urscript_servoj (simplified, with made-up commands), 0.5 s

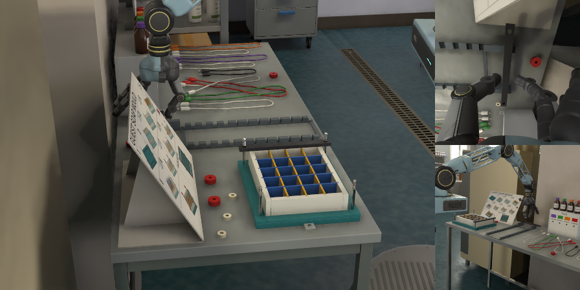R joints -1 61 10 69 -12 49 2, 906 101 979, 4 1 -100, 98 20 4, 25, tips 0 -25 176, 30 124 157, 0 24 178, -30 124 157. Torso joints 664. Base. Camera 571 1829 1736, 9 -89 -44, -100 -9 -2
servoj([-0.0184, 1.0627, 0.1827, 1.1975, -0.2065, 0.8582, 0.0331])
rq_move(212)
set_thumb([0.000, -0.025, 0.176])
set_index([0.030, 0.124, 0.157])
set_middle([0.000, 0.024, 0.178])
set_ring([-0.030, 0.124, 0.157])
set_torso([0.664])
set_base([0.000, 0.000, 0.0000])

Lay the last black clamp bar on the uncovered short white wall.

servoj([-0.0207, 1.0820, 0.1779, 1.1935, -0.2076, 0.8326, 0.0364])
rq_move(213)
set_thumb([0.000, -0.024, 0.175])
